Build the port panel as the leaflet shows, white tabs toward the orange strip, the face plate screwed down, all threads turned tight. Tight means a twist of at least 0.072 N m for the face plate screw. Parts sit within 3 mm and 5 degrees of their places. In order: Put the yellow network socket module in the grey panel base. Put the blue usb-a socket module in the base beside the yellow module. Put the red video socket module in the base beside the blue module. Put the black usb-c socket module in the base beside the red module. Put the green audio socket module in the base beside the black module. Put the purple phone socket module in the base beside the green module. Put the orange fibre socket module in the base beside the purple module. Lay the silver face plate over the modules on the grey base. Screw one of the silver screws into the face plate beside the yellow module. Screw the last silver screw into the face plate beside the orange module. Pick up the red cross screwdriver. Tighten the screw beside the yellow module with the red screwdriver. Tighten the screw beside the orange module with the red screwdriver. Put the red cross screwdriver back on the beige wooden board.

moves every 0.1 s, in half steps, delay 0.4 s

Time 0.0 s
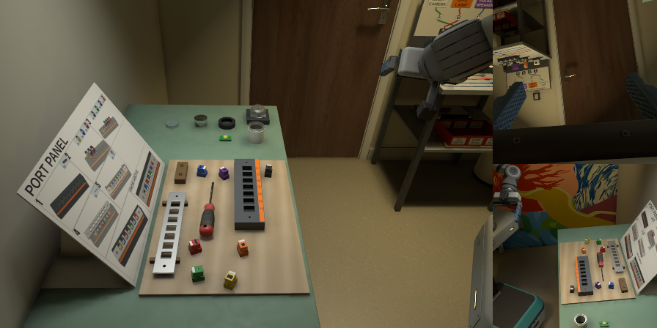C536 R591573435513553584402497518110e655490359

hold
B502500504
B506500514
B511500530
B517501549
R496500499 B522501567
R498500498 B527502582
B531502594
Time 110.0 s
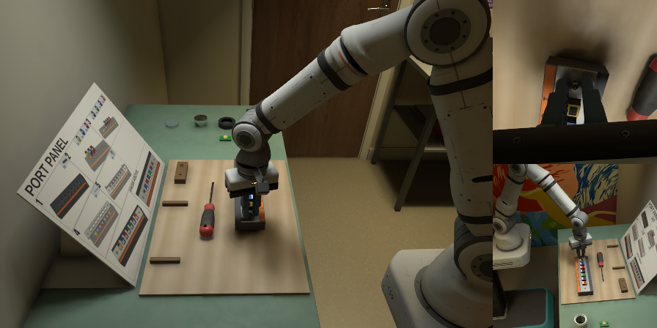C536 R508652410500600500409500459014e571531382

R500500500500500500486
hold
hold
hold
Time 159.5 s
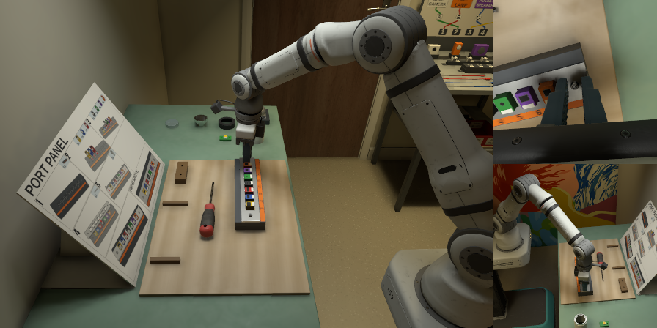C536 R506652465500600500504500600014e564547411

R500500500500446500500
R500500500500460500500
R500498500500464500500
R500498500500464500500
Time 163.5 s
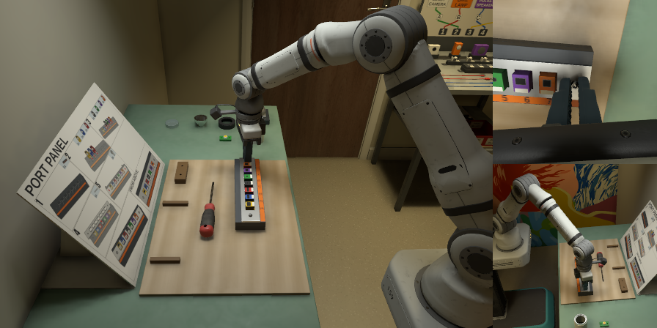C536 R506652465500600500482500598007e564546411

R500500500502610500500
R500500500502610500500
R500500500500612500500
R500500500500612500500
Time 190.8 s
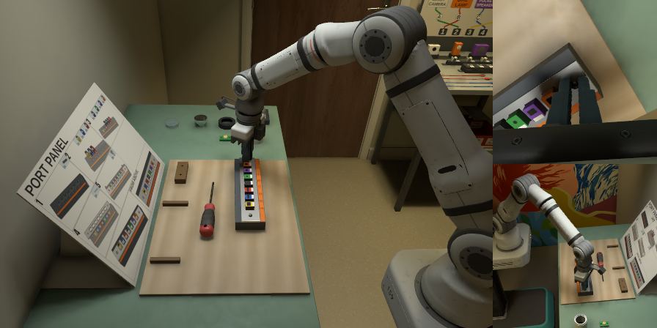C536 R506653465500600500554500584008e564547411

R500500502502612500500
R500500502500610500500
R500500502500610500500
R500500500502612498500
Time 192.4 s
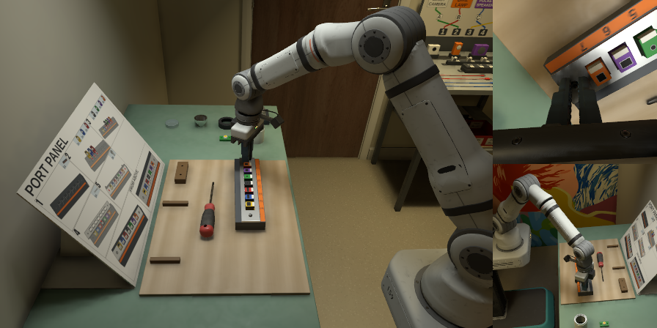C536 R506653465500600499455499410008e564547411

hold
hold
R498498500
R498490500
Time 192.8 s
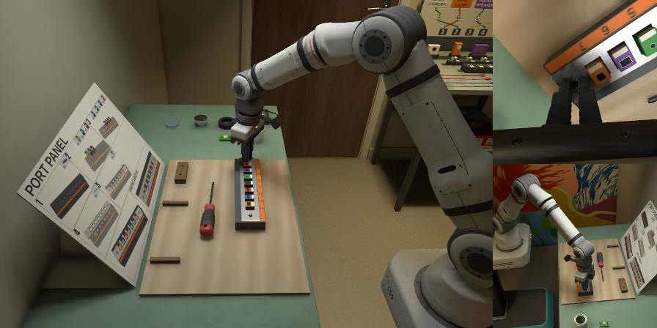C536 R506653465500600500455500411012e564547411

R500482498500498500500
R499472494500486500500
R496468487502470500500
R491474479504448501500
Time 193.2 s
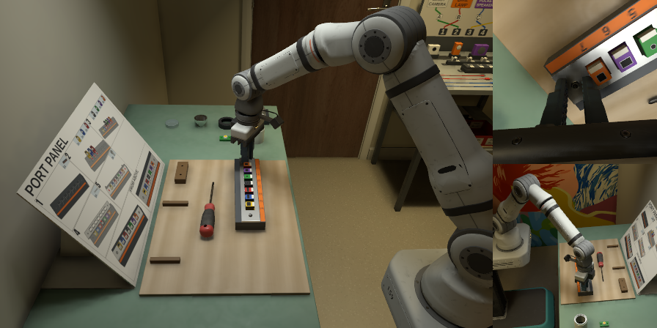C536 R506653465500600500455500411016e564547411

R490484470504430499500
R488490468504420499500
R488492466504416497500
R489492464506416497500
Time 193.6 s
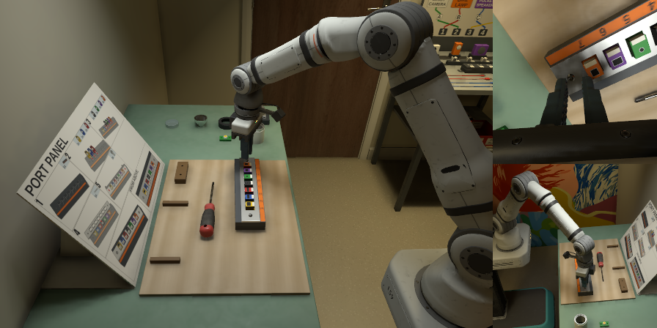C536 R505647463500600501469501405016e565544408

R487492464507416495500
R488492466505416493500
R488492466505414493500
R488492466505414493500
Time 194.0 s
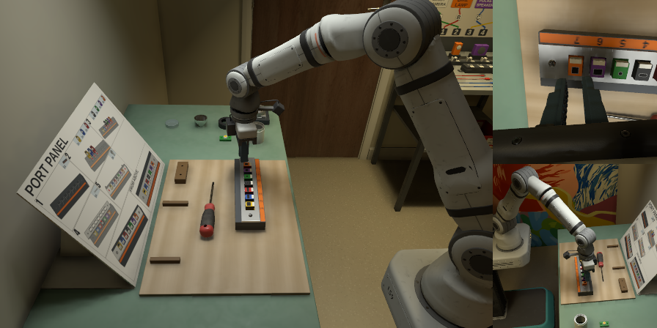C536 R503645457500600505527505404016e566541403

R487492464505416491500
R486492466505416491500
R487492464506416489500
R489492464506416489500
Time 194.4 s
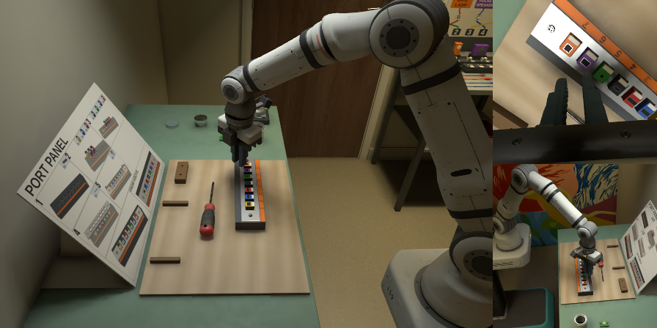C536 R500644449500599510579506439016e566538398

R489492464506416487500
R488492466506416487500
R486494466506416485504
R486500466506416483500
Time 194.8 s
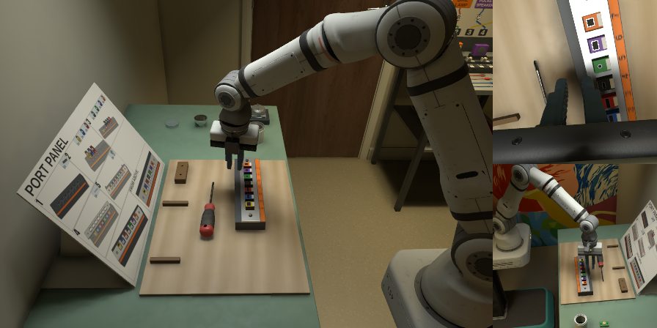C536 R497642441500599515600501496016e566536393

R486504466504418482508
R489506464504418482500
R489506464507416481505
R489508464507416481500
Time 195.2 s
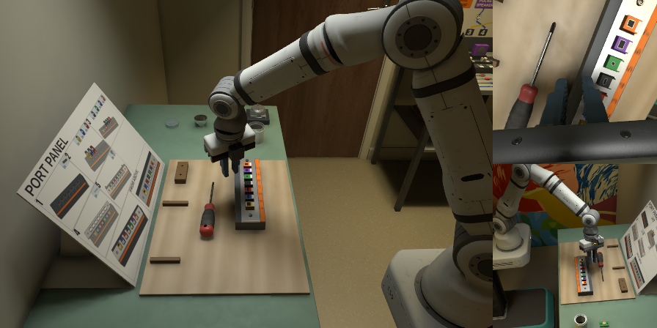C536 R495641434499598519583490554020e566535388

R486508466505418480504
R486508466505418478500
R488508466507418477505
R489508464507418477500
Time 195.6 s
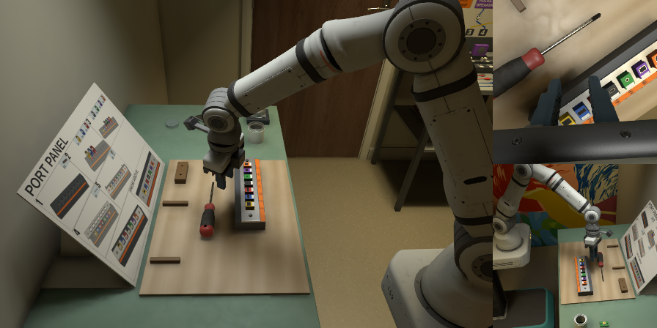C536 R492642427500597524535478591029e565534384

R489506464505420474504
R486506466505420474500
R486508466505420474505
R488508466506420473500
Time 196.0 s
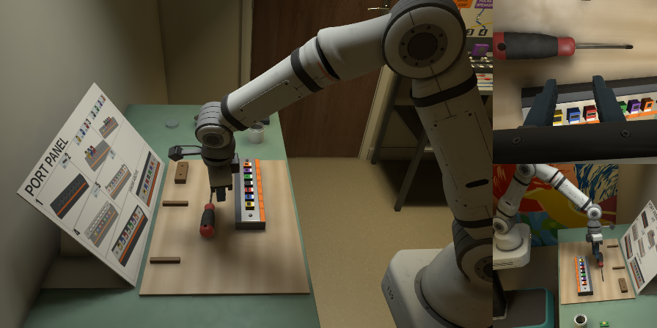C536 R489644419499596528474473592038e563535380

R489508464506420473504
R486508466506422473500
R488506468506428473500
R491504477505446478500
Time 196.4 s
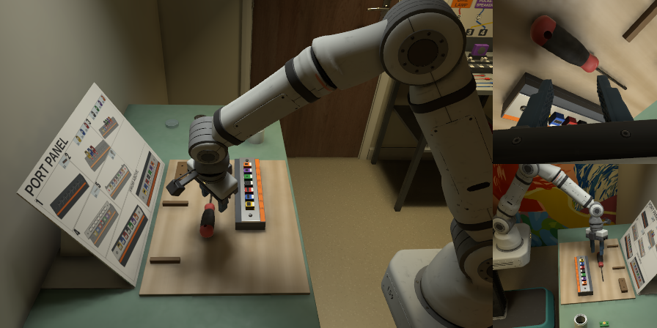C536 R487646412499595532422479559047e561535376

R494502485504466486500
R499502494501484494500
R500500498
hold
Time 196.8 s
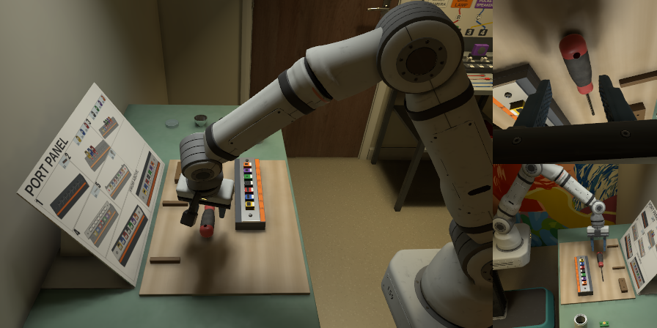C536 R484647405500593536401496509051e558536372

R500498500500500500500
R500502500
R498508502
R497518504500502500495
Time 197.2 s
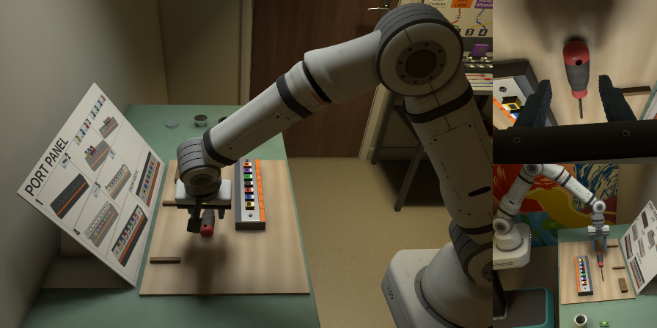C536 R484647403499593537400500498051e558537371

R497530506
R497538508
R499538510
R498534512
R501524510
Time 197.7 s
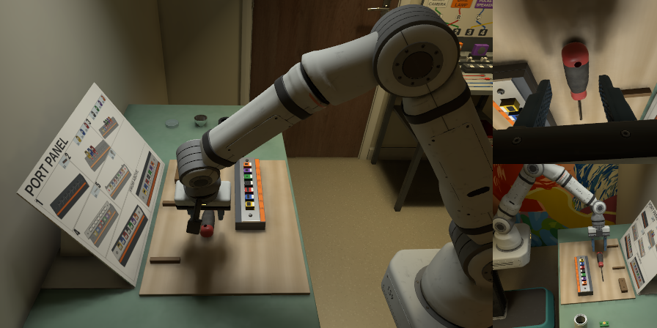C536 R484649404500593537400500499051e556538371

R501516506
R500506502
hold
R500500500500500500460
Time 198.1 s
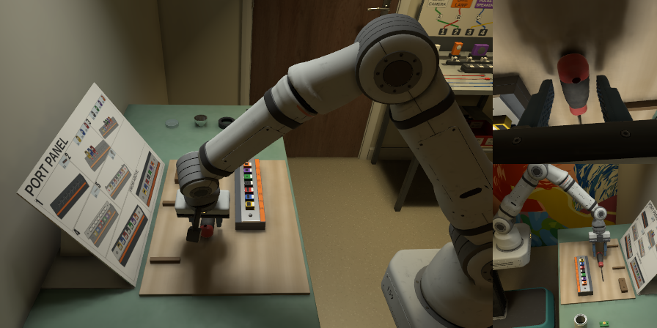C536 R483657406500593537400500499046e552541373

R500500500500500500460
R500500500500500500460
R500498500500500500460
hold
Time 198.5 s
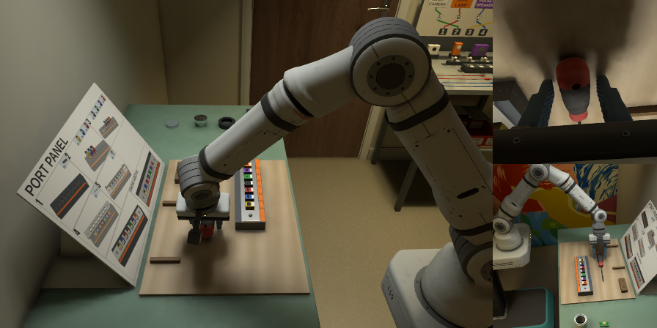C536 R483659407500593537400500499046e551542374

hold
hold
hold
R500484500498500502505
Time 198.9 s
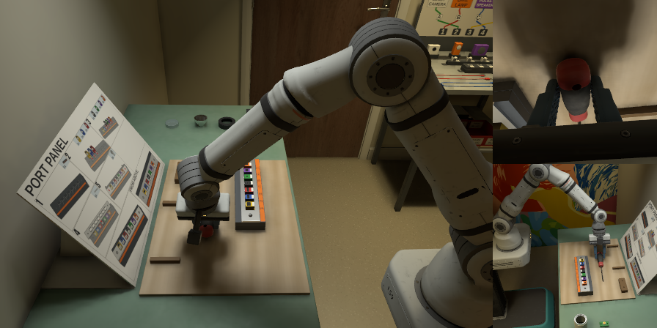C536 R483659407500593537400500499033e551542374

R500468500494500501500
R502448498484502500500
R502434498474502499500
R502428498462500499500
R502430498454500500500
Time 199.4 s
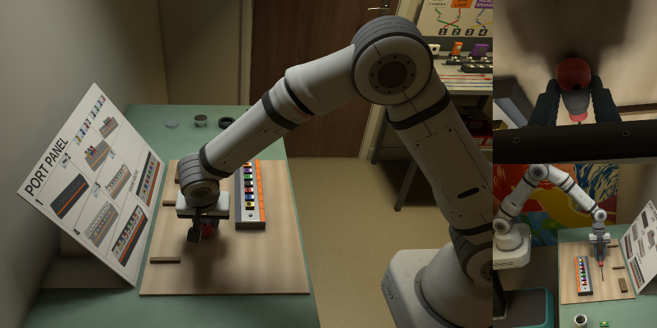C536 R483657407499593536400500499033e552542374

R501436496452500500500
R499438496452500500500
R499440496450500499500
R501442496449500501500
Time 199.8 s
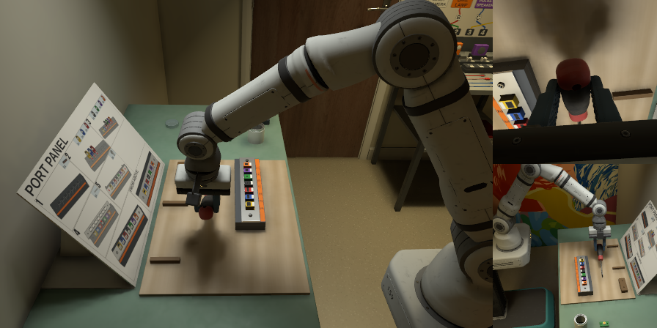C536 R483644406500599515400500500033e559537377

R501450496449500501500
R501456496450500499500
R500464498450500499500
R500468498452500500500
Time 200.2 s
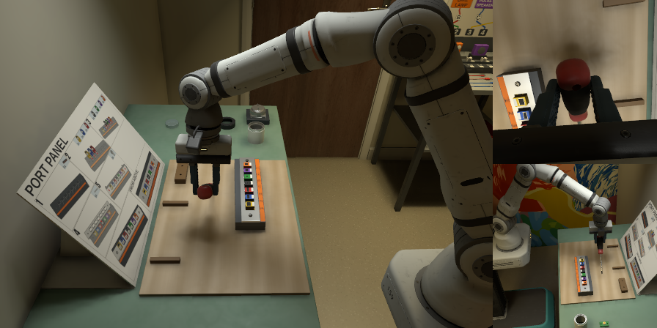C536 R483631405500598479400500500033e562536384

R500470498452500500500
R500476498450500499500
R500484498450500499500
R500490498452500500500
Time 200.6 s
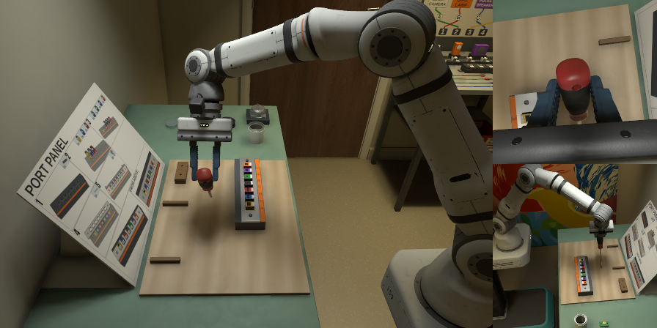C536 R483622405500584446400499500033e560540393

R500496498458500498500
R500502498466500500500
R500512498478500499500
R502518500488500500500
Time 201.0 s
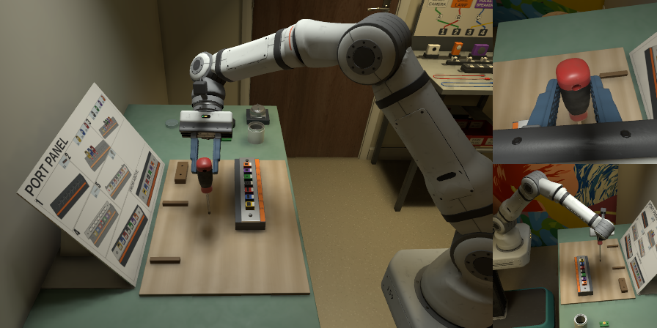C536 R483617404500560420400500499033e556548402

R500516500
R500512500
hold
hold
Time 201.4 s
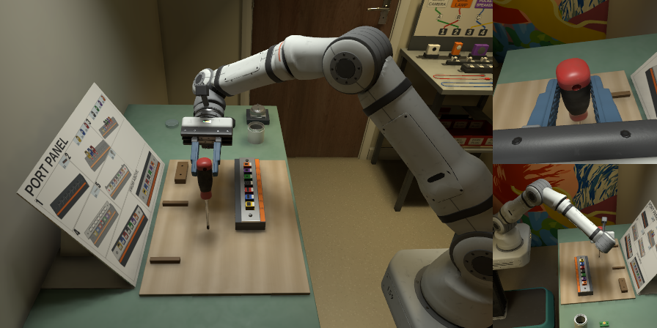C536 R483618404501541409400500499033e552555408

hold
R500508498504500499500
R500510498508500499500
R500512498518500498500
R498516500530500500500
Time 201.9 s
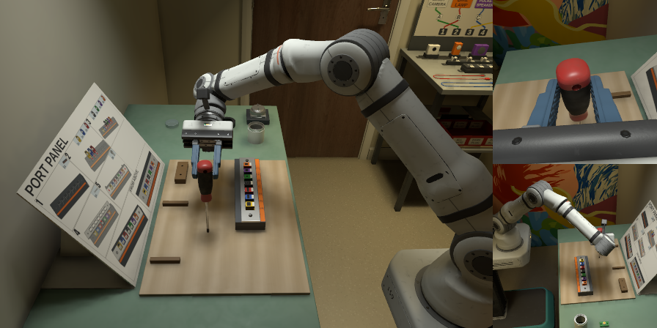C536 R483620404500540408400499499033e551556409

R498518500540502499500
R498520500546502500500
R498522502548500500500
R498522502549500498500
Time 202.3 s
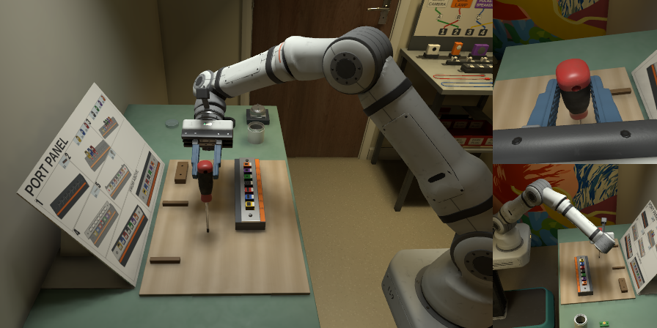C536 R483620404501546411400500499033e552555408

R499520504551500499500
R499520504550500501500
R499518504550500501505
R499516506551500499500
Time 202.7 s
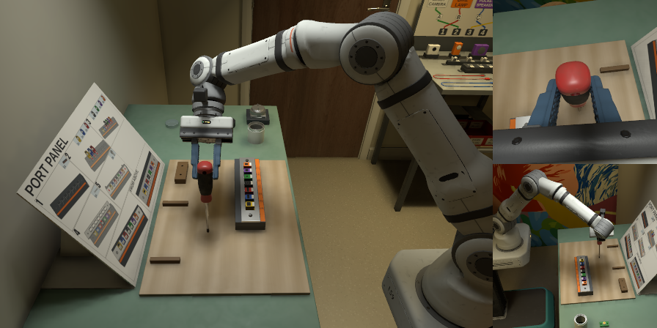C536 R483621404500570429400499499032e556547401

R499514506551500499500
R499514506549500498500
R499512506546500500500
R499512506542500500500
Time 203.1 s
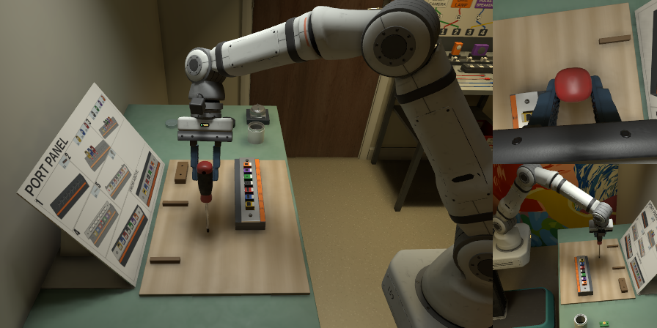C536 R483622404500590456400499499032e560540392

R499510506534500500500
R497510506524500499500
R497510504514500500500
hold
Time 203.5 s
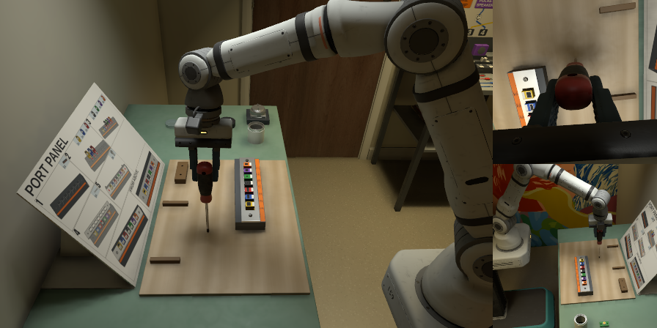C536 R483622405499599485400499499031e565534383

hold
R500496502
R500480502
R504450499502498500500
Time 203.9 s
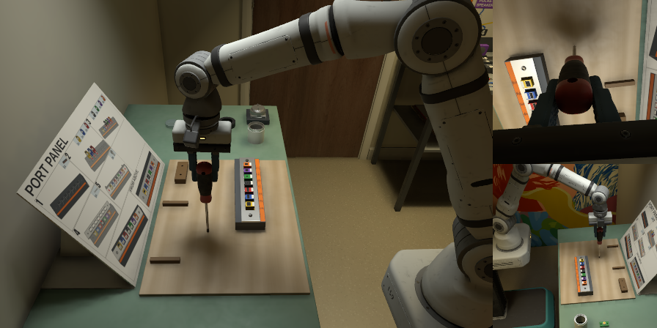C536 R483622406500600498400500500032e566533379

R512428498500494500500
R534428504500482500500
R559444512500466500500
R586468517500450500500
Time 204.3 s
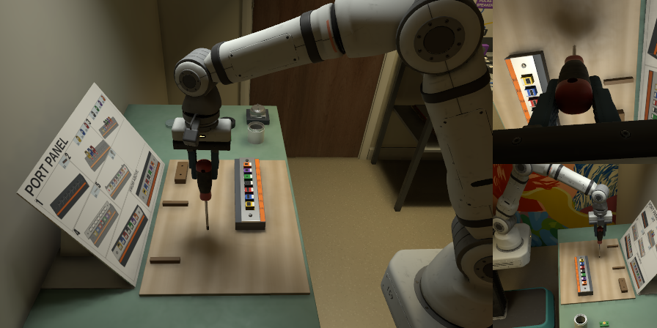C536 R483620406500600500400500499031e567532379

R598488519500442500500
R585508515500448500500
R561520510500462498500
R529524506500480498500
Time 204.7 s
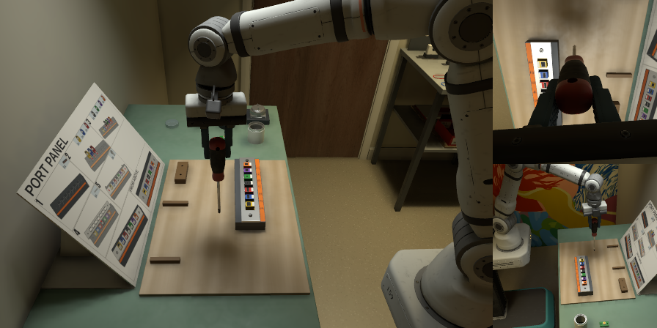C536 R492607407499600500402499481031e576528377

R510520503
R502512500
hold
hold
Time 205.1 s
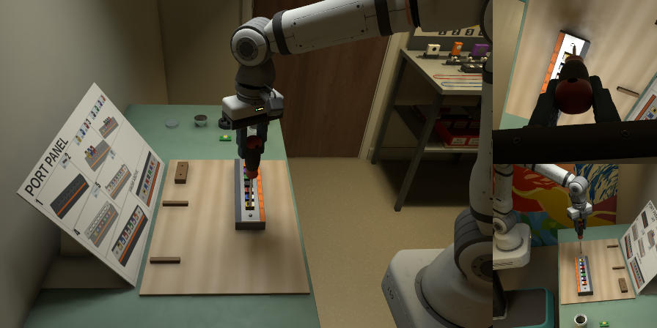C536 R508609410500600500413500450031e589523374

hold
R495500505
R491504507
R493508505
R498512502
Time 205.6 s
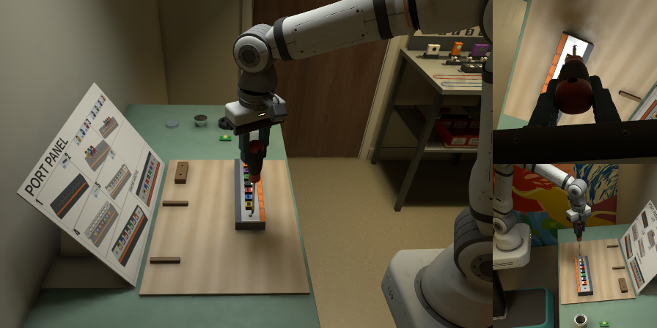C536 R508611410500600500414500449031e589523374

R502512500
R500512500
hold
hold
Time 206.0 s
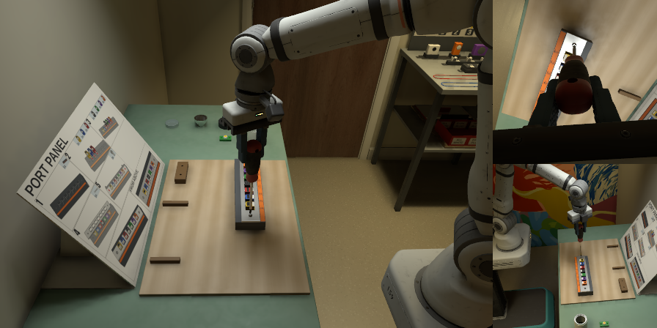C536 R507612411500600500414500449031e588523375

R502506500498524500500
R504506501500546500500
R504506501500558500500
R504504501500558500500
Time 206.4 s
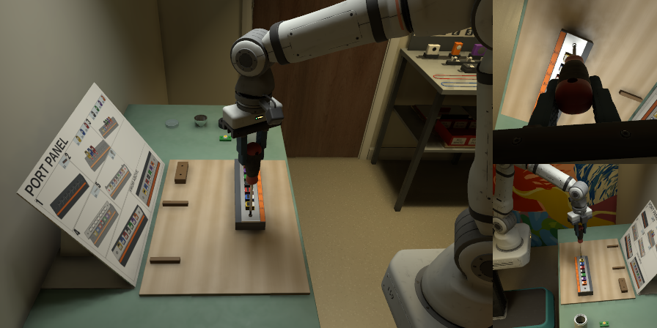C536 R507613411500600500414500450031e587523375

R504504501498558500500
R502504498500560500500
R502504498500560500500
R502504498500558500500
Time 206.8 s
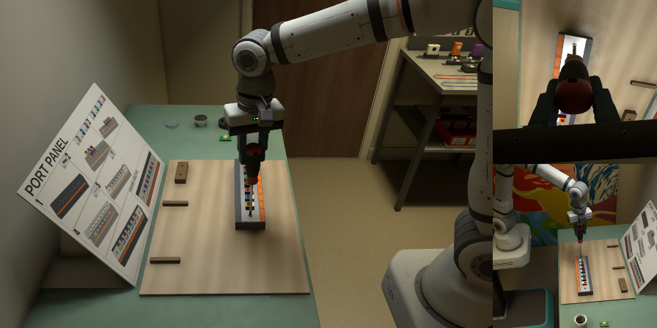C536 R508613412500600500403500474031e587523375

R502504498498558500500
R502504498500560500500
R503504496500560500500
R503504496500558500500
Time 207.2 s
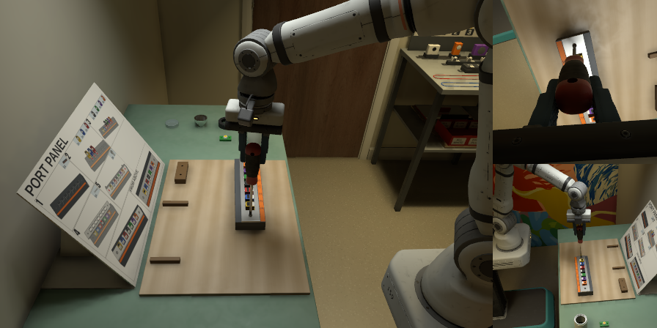C536 R508613412500600500401500517031e588523375

R502504498498558500500
R502504498498558500500
R503504496500560500500
R501504496500560500500
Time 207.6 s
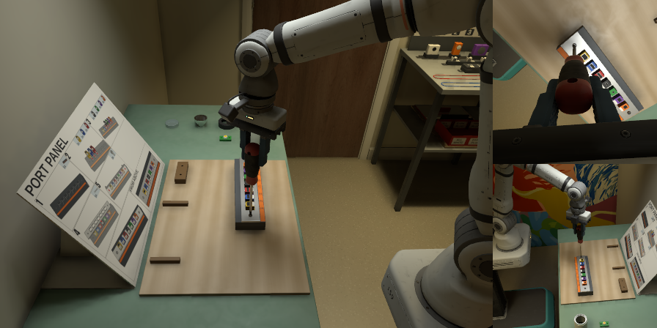C536 R509613411500600500417500556031e588523375

R501504496500558500500
R500504498498554500500
R500504498500536500500
hold
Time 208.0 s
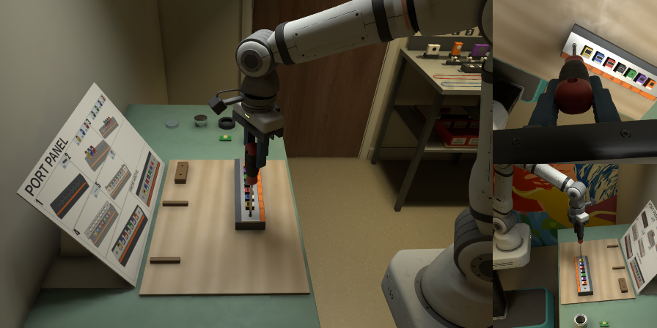C536 R510613411500600500448500585031e589523375

hold
hold
R500504498500516500500
R500504498500532500500
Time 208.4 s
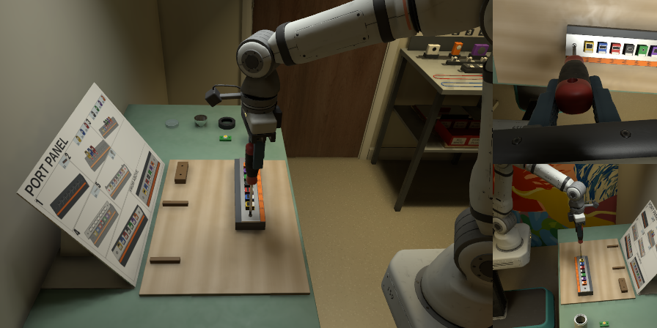C536 R510614410500600500481500598031e589523374

R500504498500540500500
R498504498498540500500
R498504498500540500500
R498504498500540500500
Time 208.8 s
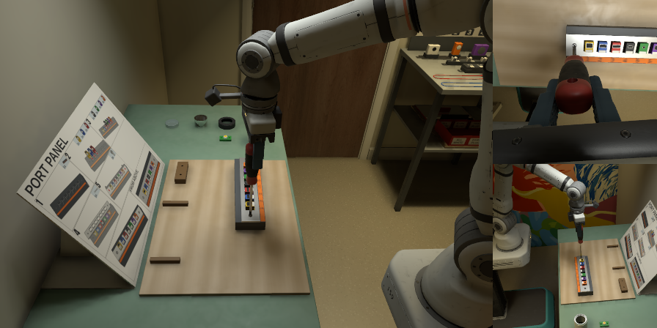C536 R510614410500600500486500599031e589523374

R500504498500542500500
R500504498500542500500
R498504498500540500500
R498504498500540500500
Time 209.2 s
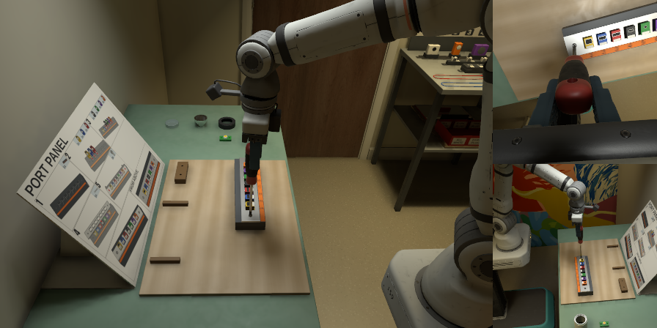C536 R510614410500600500515500599031e589523374

R498504498500540500500
R498504498500540500500
R498504498500540500500
R498504498500540500500
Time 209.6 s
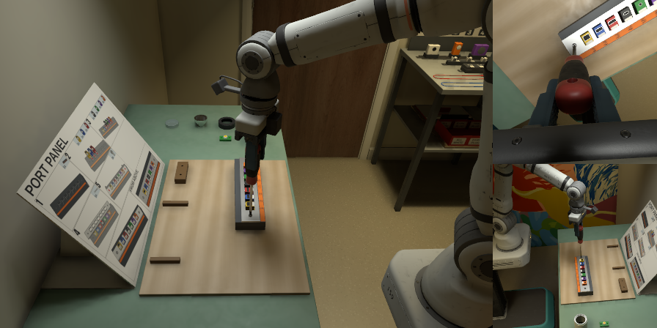C536 R510614409500600500543500590031e589523374

R498504498500540500500
R498504500500540500500
R498504500500542500500
R498504500500542500500
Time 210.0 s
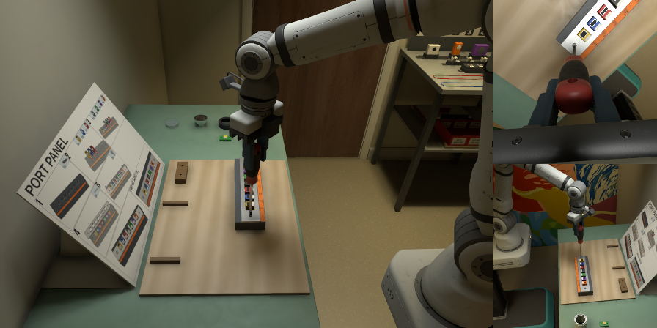C536 R509614409500600500567500574031e589523374

R498504498500540500500
R498504498500540500500
R498504500500540500500
R498504500500540500500
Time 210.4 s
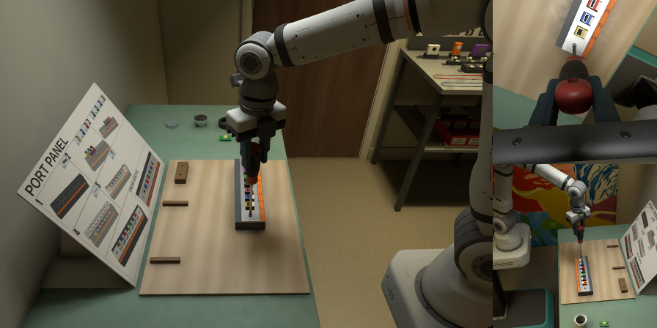C536 R509614409500600500586500551031e589523374

R498504500500540500500
R498504500500540500500
R496504499500540500500
R496504499500540498500
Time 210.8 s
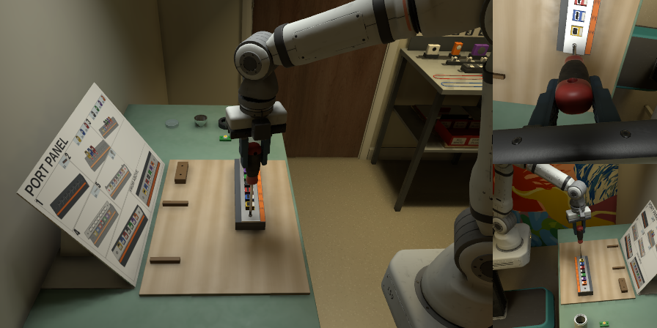C536 R509614409499600500597501524031e589523374

R498504500500540500500
R498504500500540500500
R498504500500542500500
R498504500500542500500
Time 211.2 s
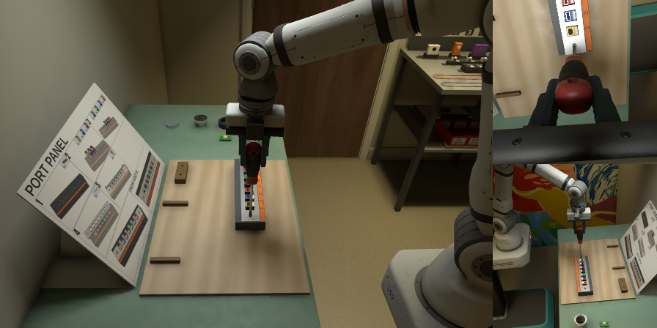C536 R508614409499600500600501496031e589523374

R498504500500540500500
R498504500500540500500
R498504502500540500500
R498504502500540500500
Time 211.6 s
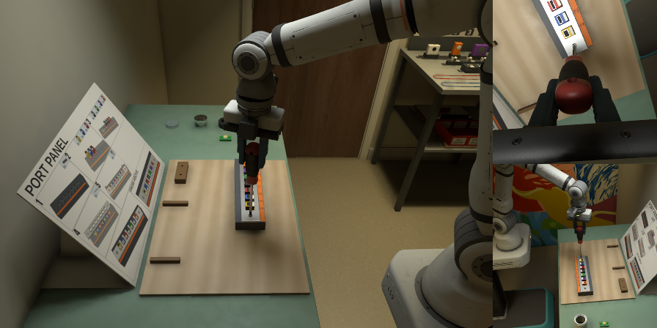C536 R508614409500600500594500467031e588523374

R500504502500540500500
R498504500500542500500
R498504500500542500500
R500504502500542500500
